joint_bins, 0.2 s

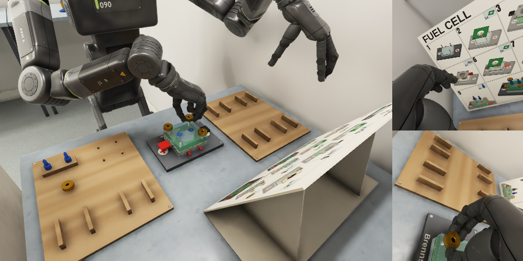R joints 43 12 -44 92 56 -80 -24, 452 34 64, 0 1 -100, 26 97 1, 16, tips 15 30 124, 24 64 125, 6 60 125, -10 42 56, -22 42 51. L joints 66 23 -37 81 25 -100 44, 618 225 235, 0 -1 -100, -94 -33 0, 96, tips 15 12 123, 21 -106 124, 4 -106 125, -13 -107 122, -28 -105 102. Torso joints 355. Base. Camera 889 -249 446, -63 45 -64, 56 83 3

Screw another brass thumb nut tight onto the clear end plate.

128 128 128 128 128 128 128 2 128 127 129 128 128 128 128 128 128 128 128 128 128 128 128 128 128 128 128 128 128 128 255 128 128 128 128 128 128 128 128 128 128 128 128 128 128 128 128 128 128 128
